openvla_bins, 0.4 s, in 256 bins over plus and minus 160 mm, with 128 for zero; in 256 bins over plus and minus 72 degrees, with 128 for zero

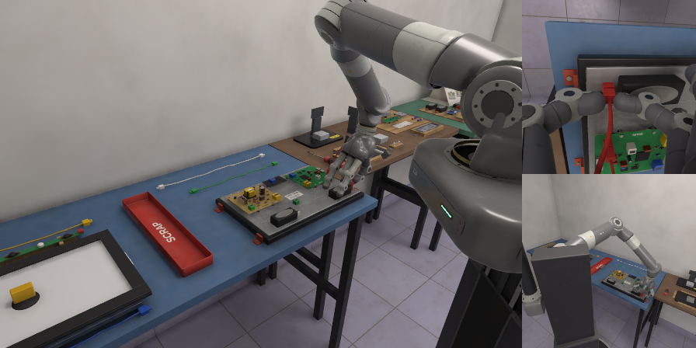R 305 32 1231, -16 92 36, -76 12 -64, 7, tips 0 -16 155, 30 94 176, 0 15 158, -30 94 176. Base. Camera 1447, 3 -89 -46

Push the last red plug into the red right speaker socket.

129 124 127 129 128 128 21 128 114 134 128 128 128 128 151 140 128 128 128 128 128 128
